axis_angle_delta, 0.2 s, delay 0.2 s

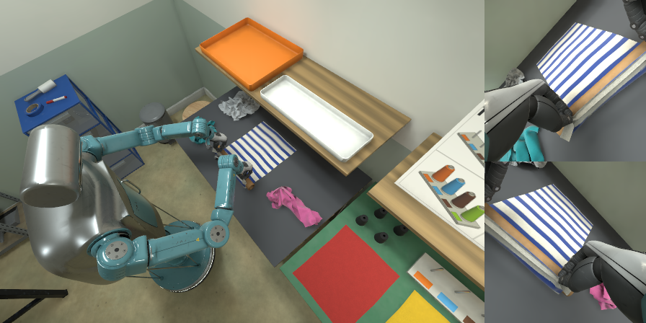R 573 -109 69, -28 0 -96, 96 -1 -28, 0, tips 12 44 123, 17 53 124, 4 54 124. L 575 99 69, -28 1 -96, -96 1 28, 0, tips 12 -42 123, 17 -52 124, 5 -52 123. Base. Camera 382 -583 1073, 21 47 -86, 79 -60 -13

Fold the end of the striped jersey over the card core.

right position: 2.1 -0.1 -0.4; rotation: 0.00 1.00 -0.01 4.9; thumb: 0.7 2.0 -0.9; index: 0.2 -1.5 -0.7; middle: 0.1 -0.6 -0.3
left position: 2.1 0.0 -0.4; rotation: 0.04 1.00 -0.01 4.4; thumb: 0.6 -2.0 -0.9; index: 0.2 1.5 -0.7; middle: 0.0 0.5 -0.2
base: 0.0 0.0 0.0
